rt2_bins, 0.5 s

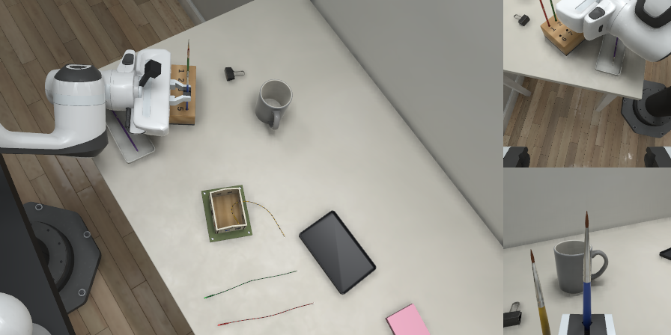R 600 -25 130, 89 -45 0, -45 -89 0, 4. L 468 321 295, 18 -65 -74, -96 -29 2, 80. Camera 375 -471 1026, 28 23 -93, 87 -47 15

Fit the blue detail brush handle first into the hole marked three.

0 121 132 159 128 128 128 254 128 128 128 128 128 128 0
